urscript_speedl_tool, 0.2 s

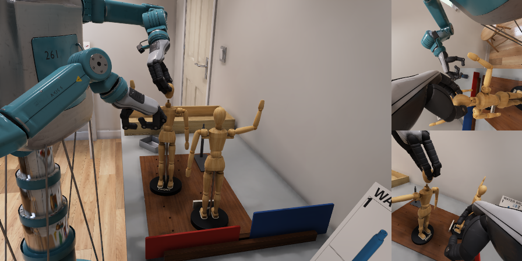R -118 282 701, -4 93 38, 99 0 12, 17, tips 17 24 107, 17 70 107, 6 44 74. L -69 199 848, 47 88 -11, 21 2 98, 24, tips 16 -28 124, 24 -67 125, 6 -67 125. Base. Camera 1333, 2 36 93, 100 -6 0

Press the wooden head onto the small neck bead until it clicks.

speedl(in_tool([-0.019, -0.007, -0.001, 0.00, -0.04, 0.03]), a=5) # right
rq_move(209) # right
set_thumb([0.000, 0.000, 0.000]) # right
set_index([0.000, 0.000, 0.000]) # right
set_middle([0.000, 0.000, 0.000]) # right
speedl(in_tool([0.000, 0.000, 0.000, 0.00, 0.00, 0.00]), a=5) # left
rq_move(231) # left
set_thumb([0.000, 0.000, 0.000]) # left
set_index([0.000, 0.000, 0.000]) # left
set_middle([0.000, 0.000, 0.000]) # left
set_base([0.000, 0.000, 0.00])
